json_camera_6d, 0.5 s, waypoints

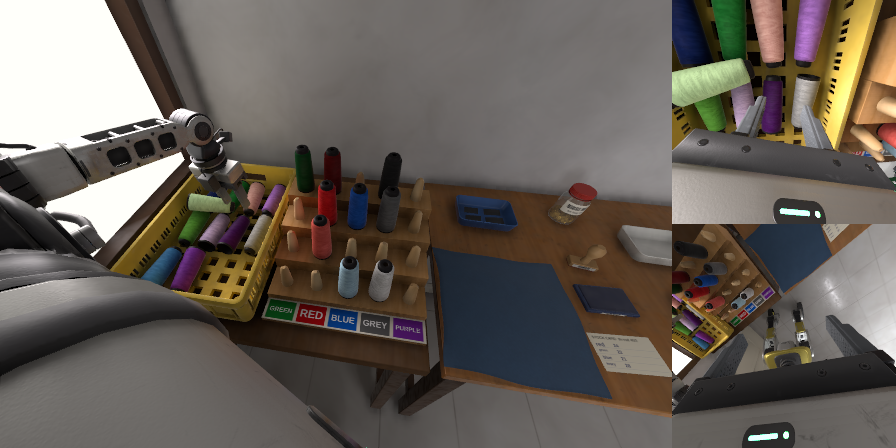R 260 -121 128, 0 67 74, 83 42 -37, 110. L -256 -59 670, 11 61 78, 93 22 -30, 49. Base. Head 34 48. Camera 585, 0 -67 -74
{"right": {"position": [0.260, -0.121, 0.128], "rotation": [0.559, -0.616, 0.554, 0.829, 0.416, -0.374], "gripper": 0.110}, "left": {"position": [-0.256, -0.059, 0.670], "rotation": [0.357, -0.760, 0.542, 0.928, 0.222, -0.300], "gripper": 0.049}, "base": [0.000, 0.000, 0.000], "head": [0.593, 0.837]}

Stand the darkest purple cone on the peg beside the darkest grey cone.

{"right": {"position": [0.260, -0.121, 0.127], "rotation": [0.559, -0.616, 0.555, 0.829, 0.416, -0.374], "gripper": 0.110}, "left": {"position": [-0.267, -0.063, 0.685], "rotation": [0.256, -0.780, 0.572, 0.966, 0.189, -0.176], "gripper": 0.049}, "base": [0.000, 0.000, 0.000], "head": [0.592, 0.836]}
